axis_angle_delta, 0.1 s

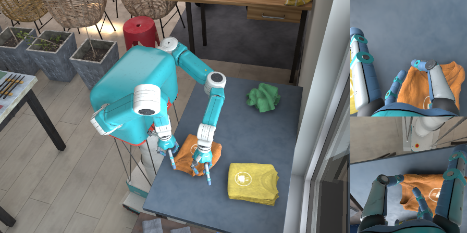R 240 -145 89, 0 0 -100, 70 71 0, 30, tips 0 -22 123, 96 0 109, 0 21 124, -97 0 108. L 420 -171 77, -1 -35 -94, -68 -68 27, 20, tips 0 17 123, 97 0 108, 0 -17 123, -96 0 109. Base. Camera 841 -870 1369, -40 54 -74, 87 48 -12

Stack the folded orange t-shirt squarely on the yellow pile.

right position: 0.0 0.0 0.0; gripper: 3.0; thumb: 0.0 0.0 0.1; index: 0.0 0.0 0.0; middle: 0.0 0.0 0.0; ring: 0.0 0.0 0.0
left position: 0.7 0.8 1.1; rotation: 0.23 -0.22 -0.95 5.5; thumb: 0.0 0.0 0.0; index: 0.0 0.0 0.0; middle: 0.0 0.0 0.0; ring: 0.0 0.0 0.0
base: 0.0 0.0 0.0
